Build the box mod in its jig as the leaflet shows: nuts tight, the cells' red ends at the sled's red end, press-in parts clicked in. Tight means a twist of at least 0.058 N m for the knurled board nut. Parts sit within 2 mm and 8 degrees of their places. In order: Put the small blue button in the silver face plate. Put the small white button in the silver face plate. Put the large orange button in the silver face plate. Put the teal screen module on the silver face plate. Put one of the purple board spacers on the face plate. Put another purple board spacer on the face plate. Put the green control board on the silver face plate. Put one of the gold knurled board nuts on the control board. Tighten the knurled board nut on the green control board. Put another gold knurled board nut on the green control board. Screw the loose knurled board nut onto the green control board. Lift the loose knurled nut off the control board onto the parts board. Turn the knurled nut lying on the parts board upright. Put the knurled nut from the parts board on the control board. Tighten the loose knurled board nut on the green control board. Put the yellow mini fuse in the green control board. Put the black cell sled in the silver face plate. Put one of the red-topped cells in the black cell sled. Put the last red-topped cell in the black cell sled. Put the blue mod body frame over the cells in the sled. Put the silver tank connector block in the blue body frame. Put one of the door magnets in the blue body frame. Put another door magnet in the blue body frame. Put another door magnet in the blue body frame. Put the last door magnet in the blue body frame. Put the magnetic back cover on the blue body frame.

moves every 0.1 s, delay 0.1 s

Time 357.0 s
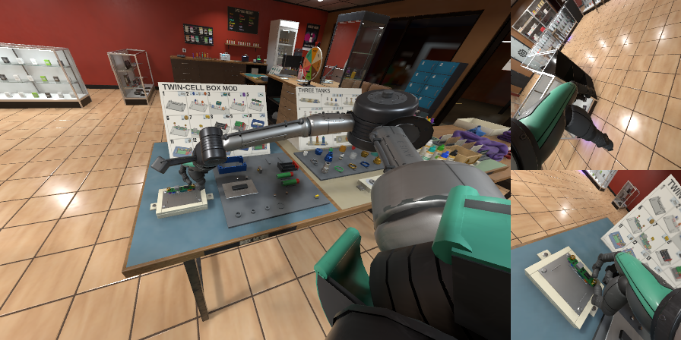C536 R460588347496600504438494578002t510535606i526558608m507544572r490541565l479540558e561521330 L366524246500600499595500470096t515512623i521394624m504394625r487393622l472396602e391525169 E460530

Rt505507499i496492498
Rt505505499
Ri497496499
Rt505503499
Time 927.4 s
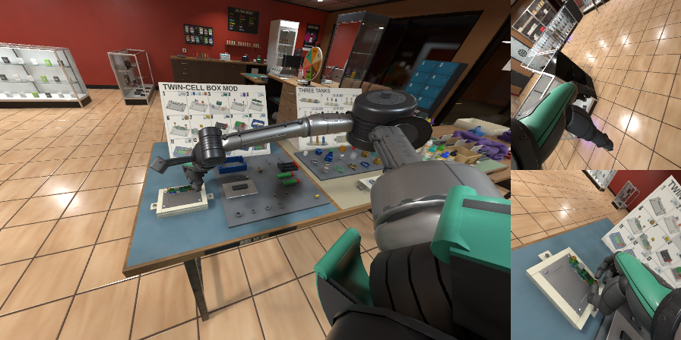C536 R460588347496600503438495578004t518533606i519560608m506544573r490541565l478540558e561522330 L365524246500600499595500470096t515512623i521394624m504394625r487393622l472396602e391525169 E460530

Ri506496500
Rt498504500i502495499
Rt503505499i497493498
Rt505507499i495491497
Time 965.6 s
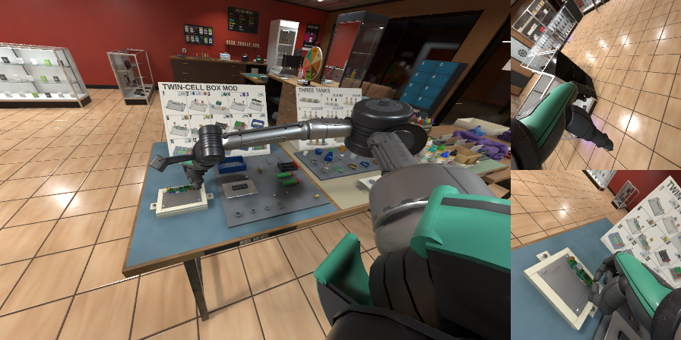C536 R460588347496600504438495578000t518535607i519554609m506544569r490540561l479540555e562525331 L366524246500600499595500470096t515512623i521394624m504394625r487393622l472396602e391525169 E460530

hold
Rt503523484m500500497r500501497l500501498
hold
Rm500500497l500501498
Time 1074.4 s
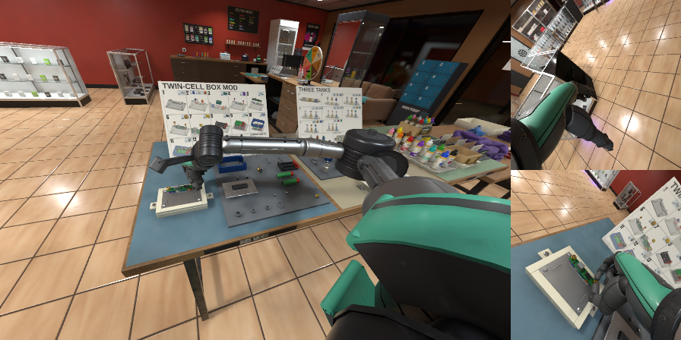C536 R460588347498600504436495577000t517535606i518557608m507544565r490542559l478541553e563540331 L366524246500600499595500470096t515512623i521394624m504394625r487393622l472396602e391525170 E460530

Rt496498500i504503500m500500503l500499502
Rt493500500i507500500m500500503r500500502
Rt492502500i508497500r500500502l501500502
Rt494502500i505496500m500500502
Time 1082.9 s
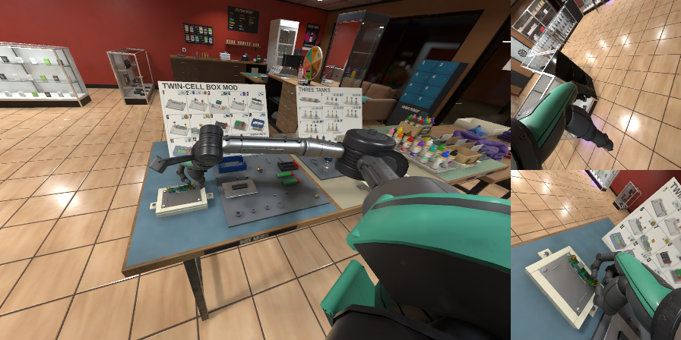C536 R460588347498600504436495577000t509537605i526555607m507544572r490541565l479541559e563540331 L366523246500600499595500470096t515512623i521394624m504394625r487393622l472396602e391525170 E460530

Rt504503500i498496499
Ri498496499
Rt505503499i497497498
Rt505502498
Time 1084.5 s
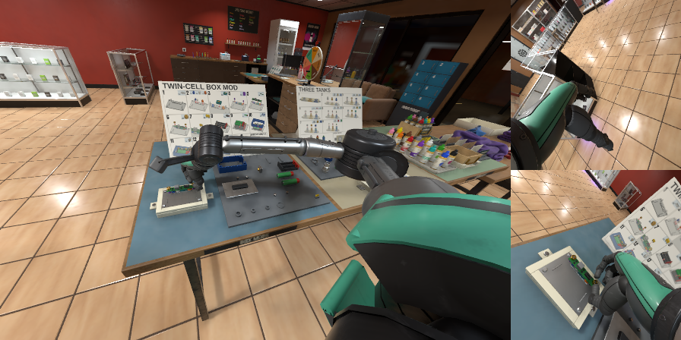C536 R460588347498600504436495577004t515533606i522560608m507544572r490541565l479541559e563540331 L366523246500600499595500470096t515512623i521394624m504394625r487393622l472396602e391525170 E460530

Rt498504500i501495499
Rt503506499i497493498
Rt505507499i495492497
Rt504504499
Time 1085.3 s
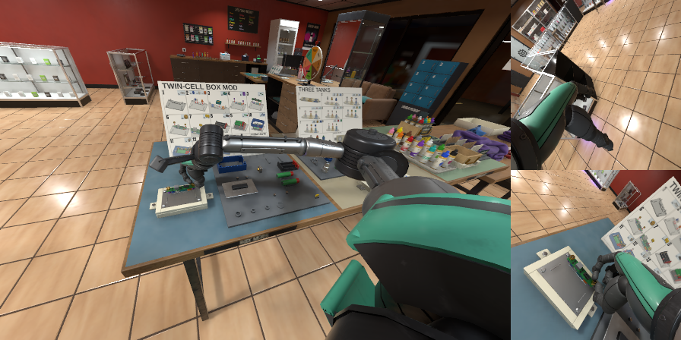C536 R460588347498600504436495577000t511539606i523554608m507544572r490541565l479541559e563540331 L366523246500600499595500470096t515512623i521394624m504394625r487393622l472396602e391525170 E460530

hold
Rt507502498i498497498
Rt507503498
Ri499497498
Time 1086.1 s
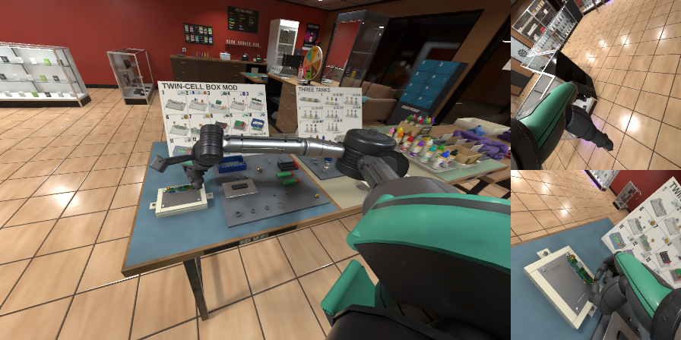C536 R460588347498600504436495577001t518535606i519557608m507544572r490541565l479541559e563540331 L366523246500600499595500470096t515512623i521394624m504394625r487393622l472396602e391525170 E460530

R500499500t493499500i505501500
Rt490501500i508498500
Rt491502500i507496500
Rt496503500i503495499
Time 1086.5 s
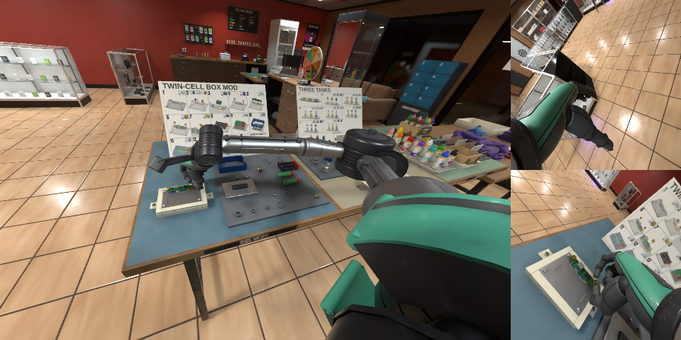C536 R460588347498600504436495577004t512534605i524560608m507544572r490541565l479541559e563540331 L366523246500600499595500470096t515512623i521394624m504394625r487393622l472396602e391525170 E460530

Rt501505500i499494499
Rt505507499i496493498
Rt505505499
Rt504503499
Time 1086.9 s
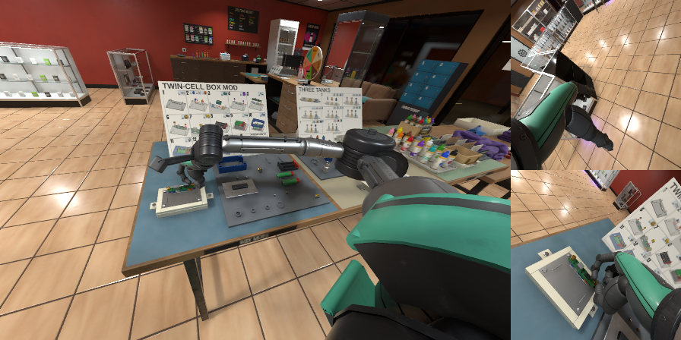C536 R460588347498600504436495577000t510538606i525553607m507544572r490541565l479541559e563540331 L366523246500600499595500470096t515512623i521394624m504394625r487393622l472396602e391525170 E460530

Rt504503498i497497498
Rt505503498
Rt506503498i497497498
Ri497497498
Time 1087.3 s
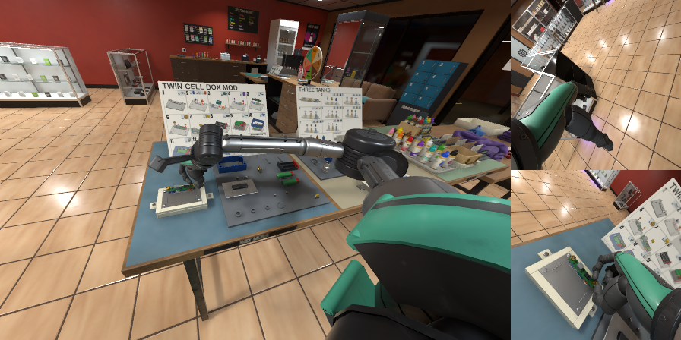C536 R460587347498600504436495577000t512537606i523555608m507544572r490541565l479541559e563540331 L366524246500600499595500470096t515512623i521394624m504394625r487393622l472396602e391525170 E460530

Rt505503498i497497498
Rt505504498
Rt505504498
Rt503499500i499501500
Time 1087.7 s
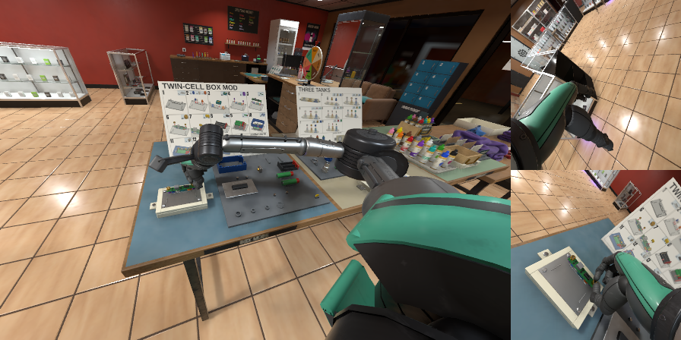C536 R460587347498600504436495577000t516536606i519555608m507544572r490541565l479541559e563540331 L366523246500600499595500470096t515512623i521394624m504394625r487393622l472396602e391525170 E460530

Rt503498500i499503500
Rt502497500i499505500
Rt499497500i500504500
Rt495499500i504502500
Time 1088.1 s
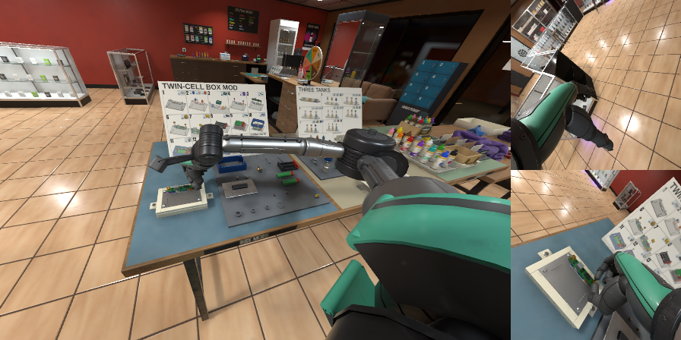C536 R460588347498600504436495577003t519534606i518559608m507544572r490541565l479541559e563540331 L366524246500600499595500470096t515512623i521394624m504394625r487393622l472396602e391525170 E460530

Rt492501500i508499500
Rt491502500i509497500
Rt494503500i505496500
Rt499504499i500495499
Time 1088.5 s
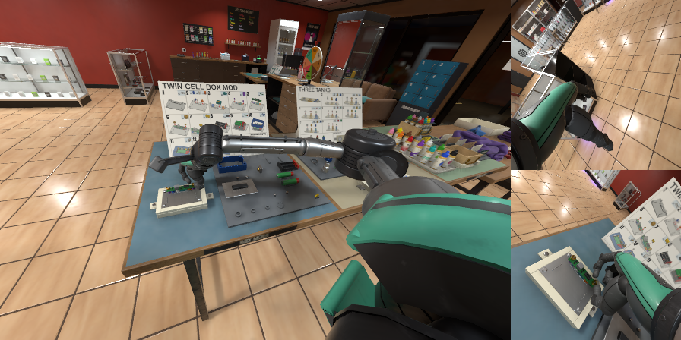C536 R460588347498600504436495577003t511534606i526559608m507544572r490541565l479541559e563540331 L366523246500600499595500470096t515512623i521394624m504394625r487393622l472396602e391525170 E460530

Rt503506499i496493498
Rt505506499i496493498
Ri497496499
Rt504503499
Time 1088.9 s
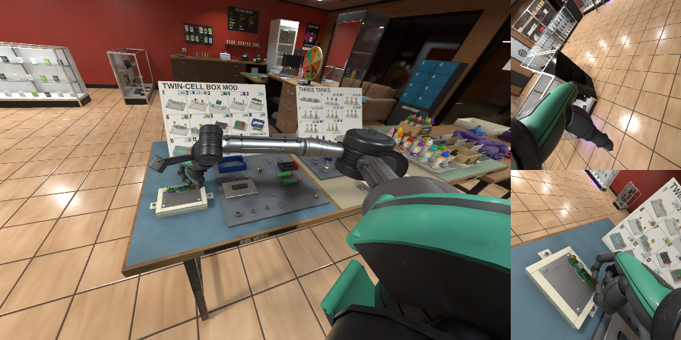C536 R460587347498600504436495577000t510538606i525553608m507544572r490541565l479541559e563540331 L366523246500600499595500470096t515512623i521394624m504394625r487393622l472396602e391525170 E460530

Rt505503498i497497498
Rt506502498i497497498
Rt506503498i496497498
Rt506503498
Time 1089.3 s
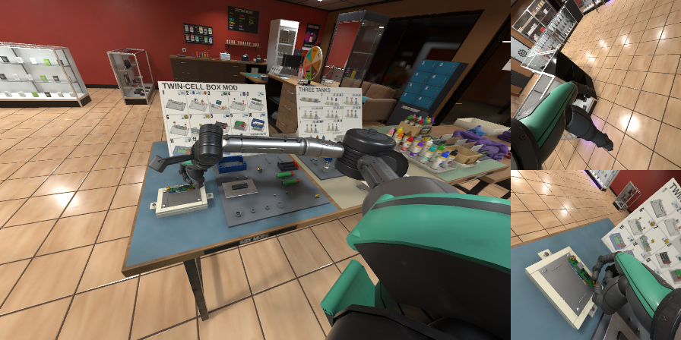C536 R460587347498600504436495577000t512537606i523554608m507544572r490541565l479541559e563540331 L366524246500600499595500470096t515512623i521394624m504394625r487393622l472396602e391525170 E460530

Ri497497498
Rt505504497
hold
Rt502499499i500502499
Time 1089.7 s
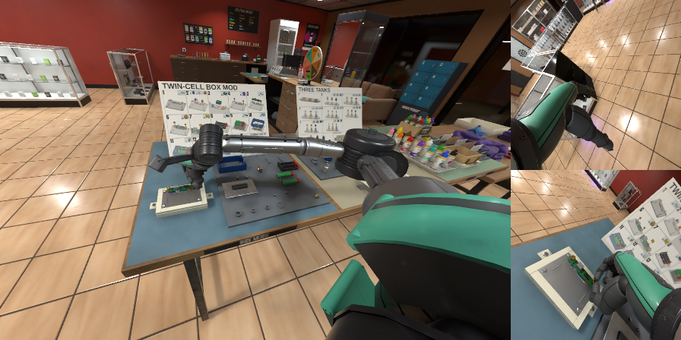C536 R460587347498600504436495577000t517536606i519556608m507544572r490541565l479541559e563540331 L366523246500600499595500470096t515512623i521394624m504394625r487393622l472396602e391525170 E460530

Rt502497500i500505500
Rt501497500
Rt497498500i502503500
Rt493500500i506500500
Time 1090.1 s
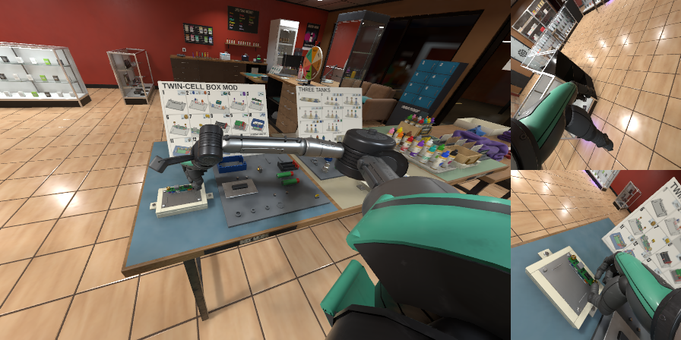C536 R460588347498600504436495577004t519534606i519560608m507544572r490541565l479541559e563540331 L366524246500600499595500470096t515512623i521394624m504394625r487393622l472396602e391525170 E460530

Rt490501500i508497499
Rt492502501i507496500
Rt497503500i503495499
Rt502505499i498494499
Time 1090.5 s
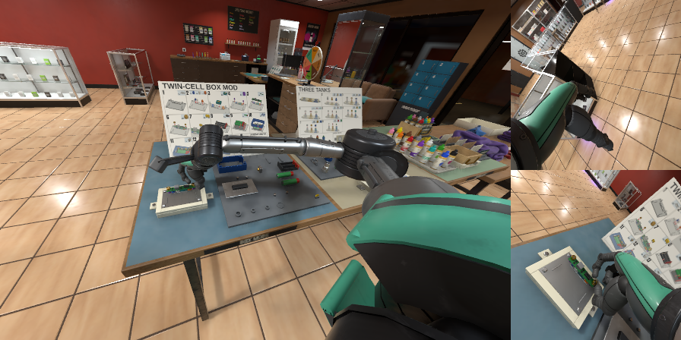C536 R460588347498600504436495577002t509535606i527558608m507544572r490541565l479541559e563540331 L366523246500600499595500470096t515512623i521394624m504394625r487393622l472396602e391525170 E460530

Rt505507498i496494498
Rt505505499i496495499
Ri497497499
Rt504503499
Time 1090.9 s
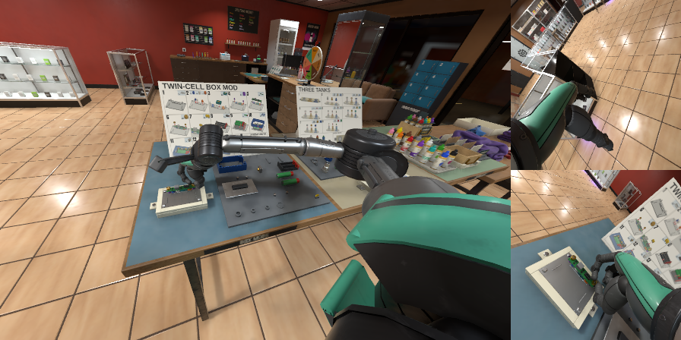C536 R460587347498600504436495577000t511538606i525554608m507544572r490541565l479541559e563540331 L366523246500600499595500470096t515512623i521394624m504394625r487393622l472396602e391525170 E460530

Rt505503498i497497498
Rt505503498
Rt506503498i497497498
Ri497497498
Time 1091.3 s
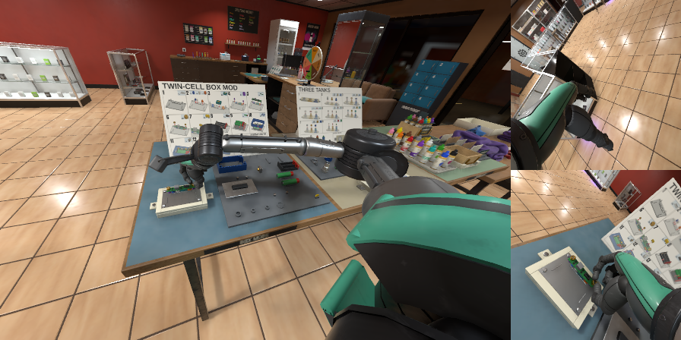C536 R460587347498600504436495577000t513537606i522555608m507544572r490541565l479541559e563540331 L366524246500600499595500470096t515512623i521394624m504394625r487393622l472396602e391525170 E460530

Rt505504498
Rt505504498
Rt503499500i499501500
Rt503498499i499504499
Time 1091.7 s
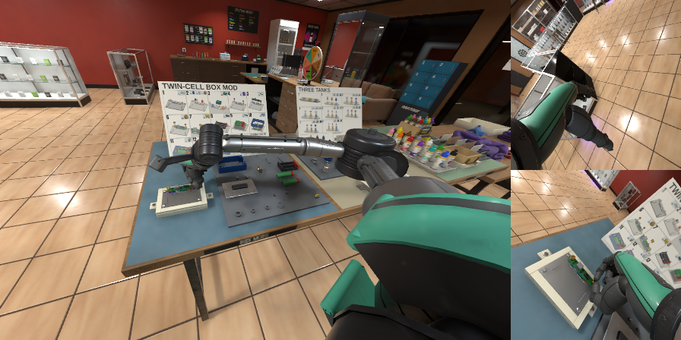C536 R460587347498600504436495577000t517536606i519556608m507544572r490541565l479541559e563540331 L366523246500600499595500470096t515512623i521394624m504394625r487393622l472396602e391525170 E460530

Rt502497499i499505499
Rt499497500i501504500
Rt494499500i505501500
Rt491501500i508498500
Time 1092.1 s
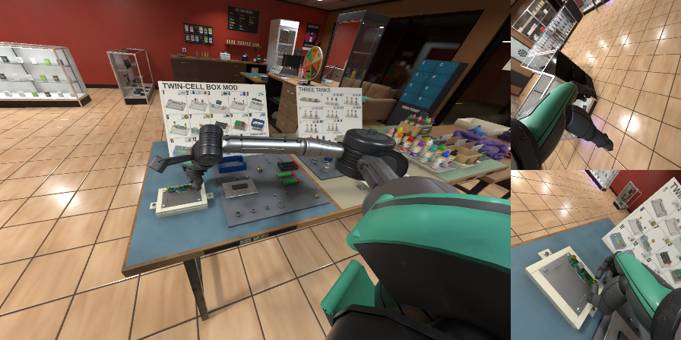C536 R460588347498600504436495577004t519533605i519560607m507544572r490541565l479541559e563540331 L366524246500600499595500470096t515512623i521394624m504394625r487393622l472396602e391525170 E460530

Rt491502500i508497500
Rt495503500i504496500
Rt500504500i500495500
Rt504506499i496493499
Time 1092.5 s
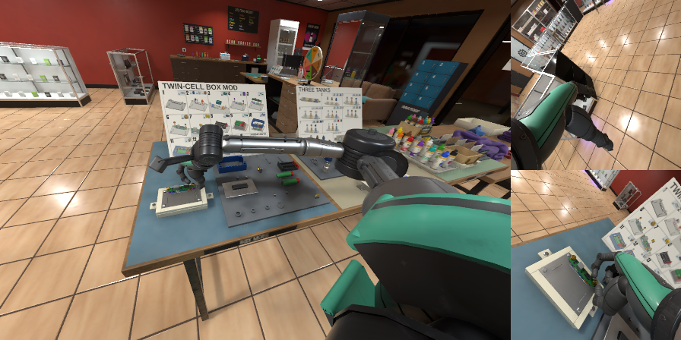C536 R460588347498600504436495577000t509535606i528557608m507544572r490541565l479541559e563540331 L366523246500600499595500470096t515512623i521394624m504394625r487393622l472396602e391525170 E460530

Rt505506499i496494498
Rt504504499
hold
Rt504503499
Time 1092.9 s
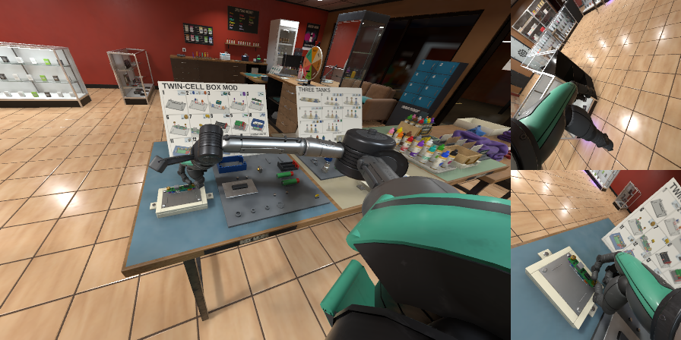C536 R460588347498600504436495577000t511538606i525553608m507544572r490541565l479541559e563540331 L366523246500600499595500470096t515512623i521394624m504394625r487393622l472396602e391525170 E460530

Ri497497498
hold
Rt504503498
Ri498497498
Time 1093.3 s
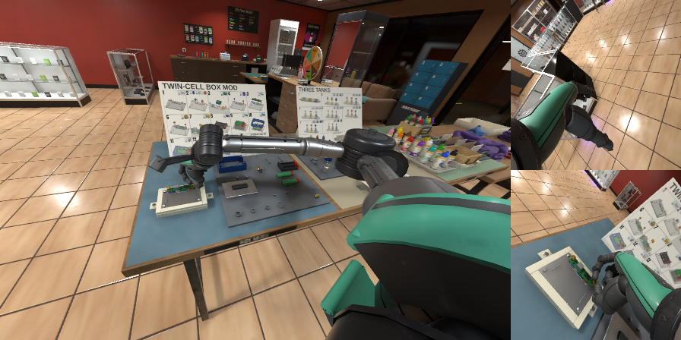C536 R460587347498600504436495577000t512538606i524554608m507544572r490541565l479541559e563540331 L366523246500600499595500470096t515512623i521394624m504394625r487393622l472396602e391525170 E460530

Rt504503498
hold
Rt500498499i501502499
Rt498498499i502504499
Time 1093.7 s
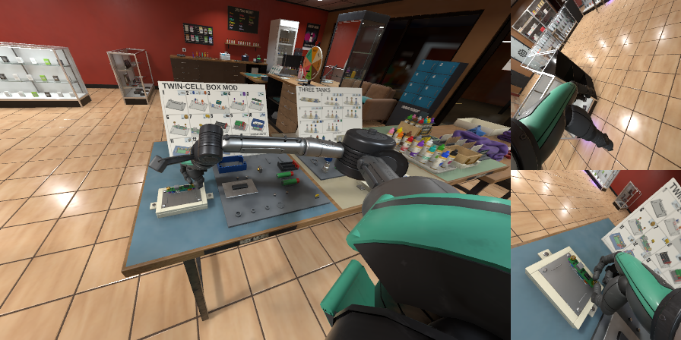C536 R460587347498600504436495577000t513537606i522555608m507544572r490541565l479541559e563540331 L366523246500600499595500470096t515512623i521394624m504394625r487393622l472396602e391525170 E460530

Rt498497500i503504500
Rt497499500i503502500
Rt497500500i503499500
Rt496501500i503498500
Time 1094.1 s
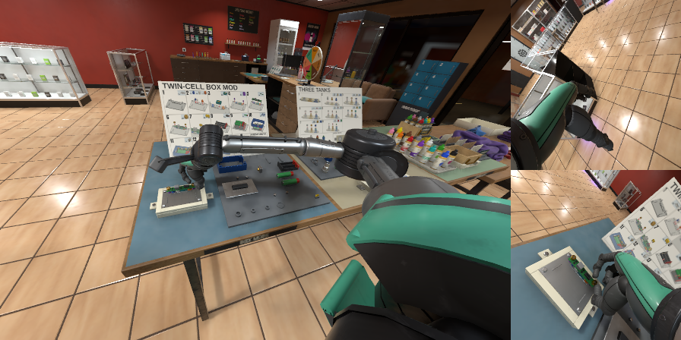C536 R460588347498600504436495577002t511534606i526559608m507544572r490541565l479541559e563540331 L366523246500600499595500470096t515512623i521394624m504394625r487393622l472396602e391525170 E460530

Ri502498500
Rt500503500i499497500
Rt503505499i496495499
Rt505507499i495493498
